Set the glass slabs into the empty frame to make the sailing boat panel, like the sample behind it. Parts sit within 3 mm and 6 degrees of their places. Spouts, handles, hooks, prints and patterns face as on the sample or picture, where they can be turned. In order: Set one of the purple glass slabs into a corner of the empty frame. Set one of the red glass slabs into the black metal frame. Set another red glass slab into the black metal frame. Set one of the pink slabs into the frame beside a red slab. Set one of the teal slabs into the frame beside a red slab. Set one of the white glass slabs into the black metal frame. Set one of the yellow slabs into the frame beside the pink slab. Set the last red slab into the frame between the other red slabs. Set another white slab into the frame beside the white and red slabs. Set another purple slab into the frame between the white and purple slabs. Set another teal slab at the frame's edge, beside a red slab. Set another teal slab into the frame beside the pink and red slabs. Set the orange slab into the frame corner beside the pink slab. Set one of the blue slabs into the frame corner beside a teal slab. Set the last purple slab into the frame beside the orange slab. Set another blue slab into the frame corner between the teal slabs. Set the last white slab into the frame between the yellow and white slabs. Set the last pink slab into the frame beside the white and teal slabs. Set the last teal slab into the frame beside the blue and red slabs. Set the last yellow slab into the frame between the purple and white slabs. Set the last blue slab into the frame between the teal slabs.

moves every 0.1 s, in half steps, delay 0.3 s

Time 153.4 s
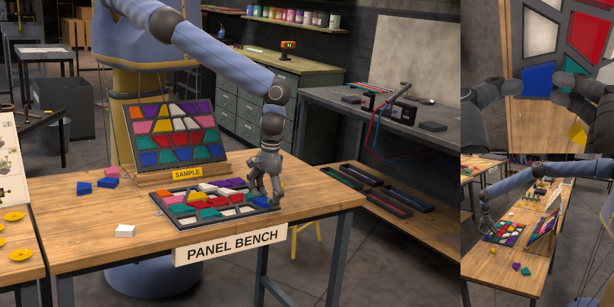C520 R539660600499600502451498587039t500469659i515530661m485530660e451529645

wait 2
R499498502t500505498i500496499m500496499
Rt500499500i500499500m500499500
R498498504t500498500i500501500m500502500
R498498504t500497500i500503500m500503500
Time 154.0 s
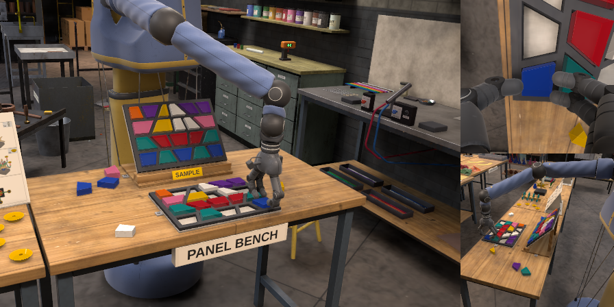C520 R539661600499600502451498587039t500469659i515530661m485530660e451529645

R498488504t500496500i500504500m500504500
R500478506
R501464518
R501460533500502500500
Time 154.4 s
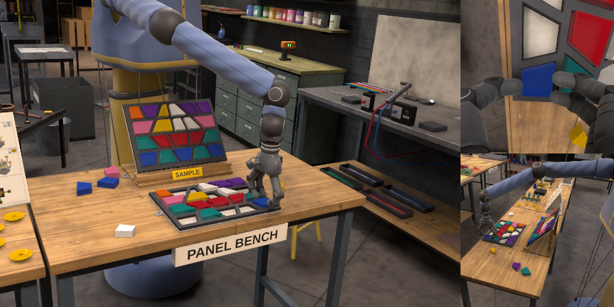C520 R539660600499600502451498587044t500466659i515532661m485532661e451529645

R504460562t500501500
R510468597
R512480622e493486495
R514492634
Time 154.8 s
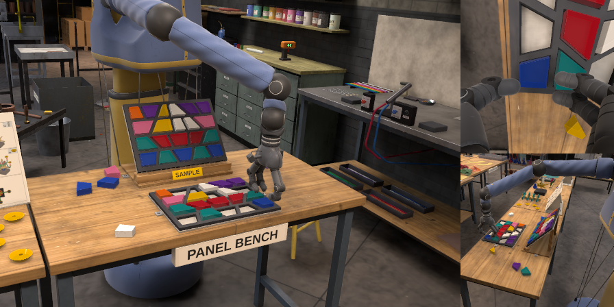C520 R539654604499600501451498587047t500464659i515534661m485534661e446523642

R514496638i500500499
R513498640502502501500
R512498639
R513498642
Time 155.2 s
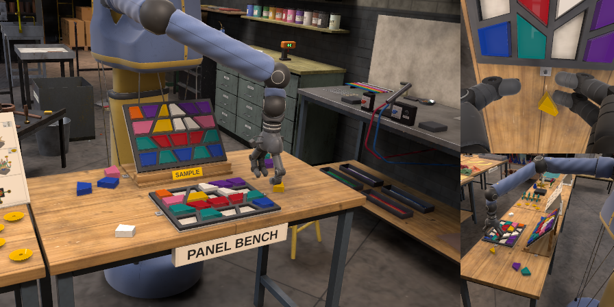C520 R542651634499600501451499587046t500465659i515534661m485534661e444521641

R513498640e533512520
R515498642e538512524
R513504640e542520528
R511512635502502501500e543528531
